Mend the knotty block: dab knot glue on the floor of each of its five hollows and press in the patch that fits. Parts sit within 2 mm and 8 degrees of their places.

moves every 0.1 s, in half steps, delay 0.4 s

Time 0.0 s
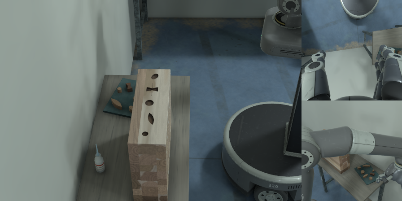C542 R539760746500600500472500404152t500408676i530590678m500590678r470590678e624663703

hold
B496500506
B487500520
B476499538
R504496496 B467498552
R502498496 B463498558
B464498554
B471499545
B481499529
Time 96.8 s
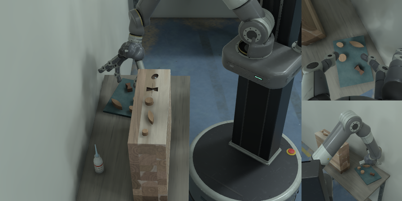C542 R465827651475588460419504558060t500453676i530624658m500537678r470624657e538685666

R500508520513524489500t500502501m500509502r500501498
R500508520513524487500i500505496r500503497
R500508520513522487500r500505496
R500508520513522489500i500503497
R500508520515524489500m500501500r500504497
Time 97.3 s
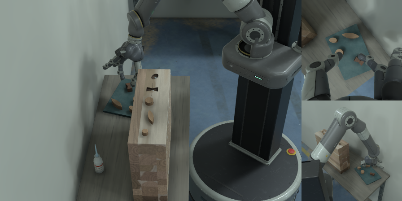C542 R465830658478595476434503575042t500463675i530621661m500529676r470621660e535684655

R500508520515524489500
R499508518513522489500
R500510520513522489500
R499516516511522487500
R498526506509520487500
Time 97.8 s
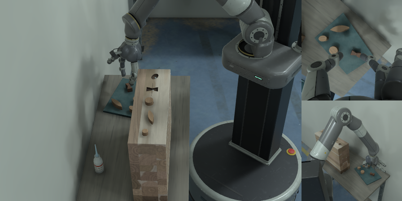C542 R465832664485599492453500588051t500462676i530624657m500536678r470625657e531687641

R498526502507516489500
R500520500506512494500
R500512500502508496500
R500506500
hold
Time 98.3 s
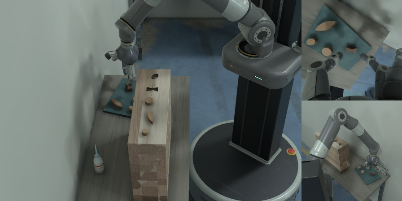C542 R465836668495600503471496596051t500462676i530624657m500536678r470624658e525694631

hold
hold
hold
R500516500500496500500
R500530500500494500500
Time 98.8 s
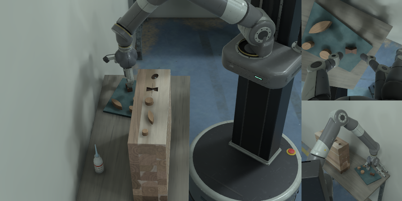C542 R465839668499600505477495597051t500462676i530624657m500536678r470624658e522698628

R500536500
R500530500
R500522500
R500514500
R500508500
hold
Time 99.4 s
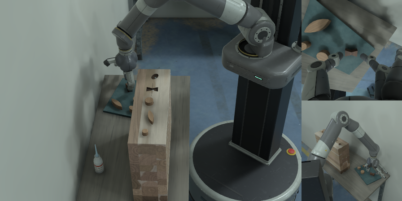C542 R465845668499600505474495597051t500462676i530624657m500536678r470624658e519702629

hold
hold
Rt500505500m500495500
hold
Rt500505500m500495500
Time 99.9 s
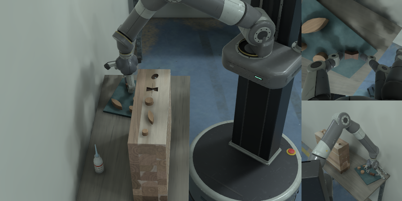C542 R465848668499600505474495597051t500462676i530624657m500536678r470624658e518703630

Rt500503499m500496499r500500499
Rt500509497i500495504m500486496r500498502
Rt500502499i500500501m500497499r500501499
Rt500506499i500496503m500492498r500500499
Rt500510498i500493506m500485496r500496503
Rt500512497i500492506m500483495r500493506
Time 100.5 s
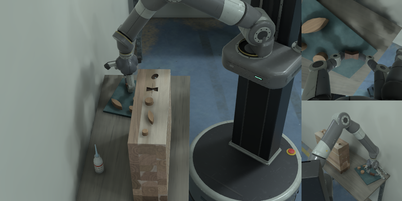C542 R465848668499600505474495597039t500467676i530624657m500530678r470622659e518703630

Ri500492506r500494505
Rt500509498i500492505m500486497r500495503
Rt500508498i500492505m500488497r500496503
Rt500507498i500492505m500489497r500498501
R500486500t500512497i500492505m500482495r500502498
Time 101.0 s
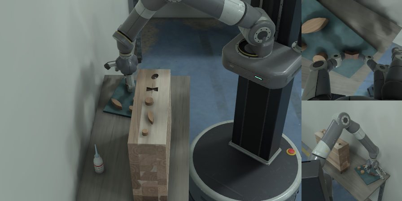C542 R465848668499600505474495597036t500469675i530614665m500528677r470614666e518703630

R500462500500498500500t500517495i500492504m500475491r500502499
R502430494500492500500i500492504m500474491r500497502
R507404485500484500500t500517495i500493504r500494503
R508386479500476500500m500475491r500496502
R508376475500470498500t500516496i500497502m500476492r500497501
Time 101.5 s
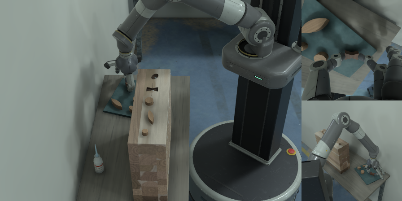C542 R465846668499600505474495597035t500469675i530604672m500528677r470608670e519702630

R510372473502468498500m500477492r500495502
R510372473502468498500t500515496r500494503
R510372473500470498500t500514496i500499500m500478493r500494503
R510372473500470498500t500513496m500479494r500495502
R511374467500468496500m500480494
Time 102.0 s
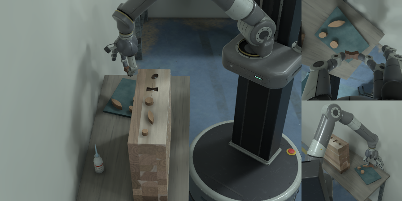C542 R467817663497600504455495589035t500470675i530596676m500528677r470603672e534685627

R517376457500466496500t500512496m500481494
R525388442500462498500m500482494
R538404425500462498500t500511497
R547428406500462496500
R554452393500464496500
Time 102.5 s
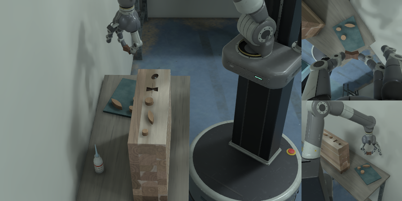C542 R470779653495600504429494570035t500470676i530594676m500528678r470595676e561668630

R559474387500466498500
R563488383500468498500
R559498383500470498500
R551506386500472498500
R539510389500476498500
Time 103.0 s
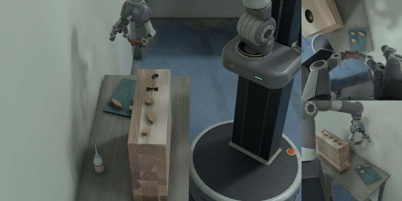C542 R482762631495600502410494544035t500470676i530594676m500528678r470595676e578662634

R526512394500480498500
R510516403498482498500
R499520412498486498500
R492518422498488500500
R489518435498490500500
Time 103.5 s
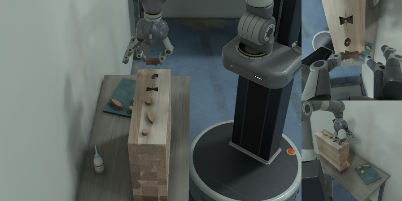C542 R496762600495600502402494519035t500470676i530594676m500528678r470595676e586661635

R490514455498494500500
R494508480
R500504498
hold
hold
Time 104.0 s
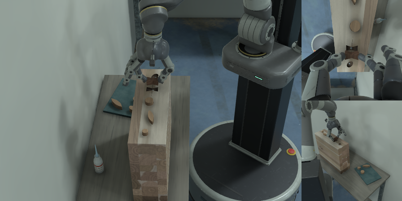C542 R495767578496600501400495507035t500470676i530594676m500528678r470595676e578664623

hold
R500508502
R500514502498500500500
R500516502
R500514502
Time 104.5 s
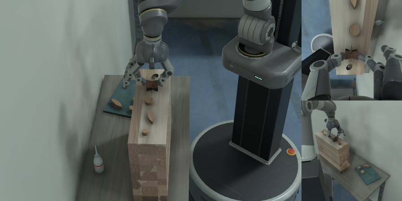C542 R495768577495600500400495507035t500470676i530594676m500528678r470595676e578664623

R500510500
R500508498
hold
R500502500
hold
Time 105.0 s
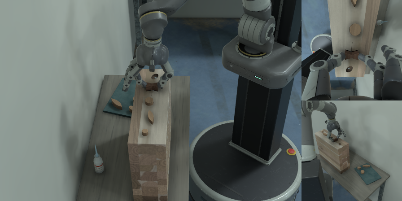C542 R495772578495600499400495507035t500470676i530594676m500528678r470595676e577664623

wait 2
Rt500505499m500491498
Rt500499500m500499500
Rt500499500m500501500
Rt500497500m500502500
Rt500497500m500503500
Rt500495500i500509496m500505500r500509496
Rt500495500i500517491r500519490
Rt500495500i500517490r500520488
Rt500496500i500516489r500516489
